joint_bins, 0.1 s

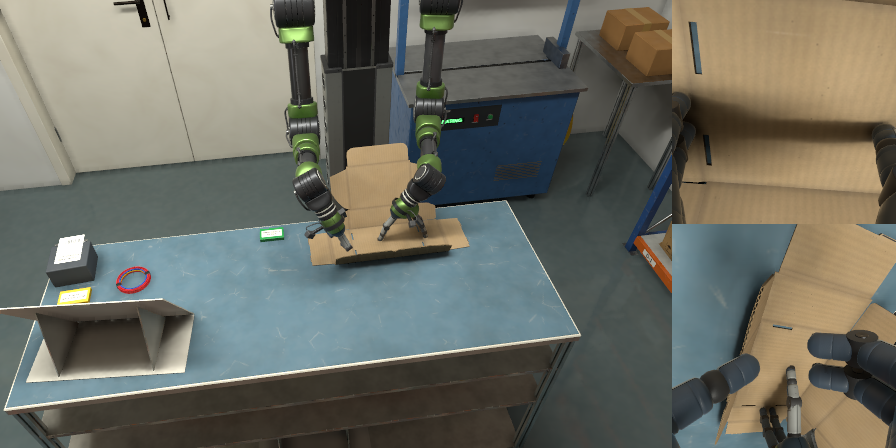R joints 3 13 92 26 -83 162, 541 -169 921, -27 20 -94, -89 -42 17, 30, tips 0 -24 129, 12 23 131, -12 23 131. L joints -15 0 90 39 -81 101, 451 55 817, 1 1 -100, -1 -100 -1, 126, tips 0 75 146, 12 -73 148, -12 -73 147. Torso joints 706. Base. Camera 1649 -311 2055, -72 9 -69, 15 99 -3

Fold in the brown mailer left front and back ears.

137 122 130 138 133 129 60 128 128 128 128 128 128 128 128 128 128 128 128 128 128 128 233 128 128 128 128 128 127 128 128 128 128 128 128 128
